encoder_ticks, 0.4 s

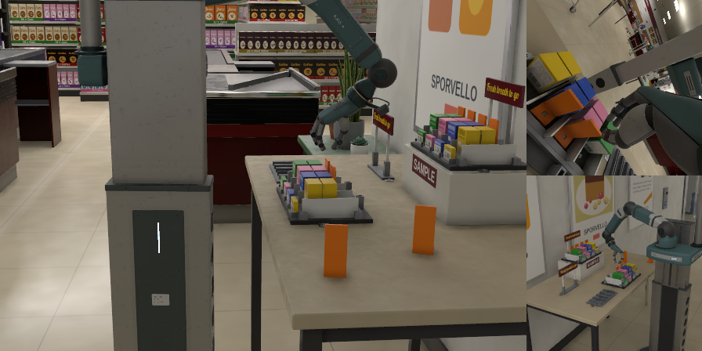R joints 103 67 72 84 152, -43 -443 999, 32 9 -94, -16 99 4, 16, tips 15 31 124, 21 62 125, 4 62 125. Torso joints 859. Base. Camera -1802 -278 1348, 97 0 -24, 1 -100 1
3225,2810,2870,3001,3772,16,15,31,124,21,62,125,4,62,125,859,0,0,2048

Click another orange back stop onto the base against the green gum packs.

3224,2810,2871,3001,3772,17,15,31,124,21,62,125,4,63,125,859,5,0,2023
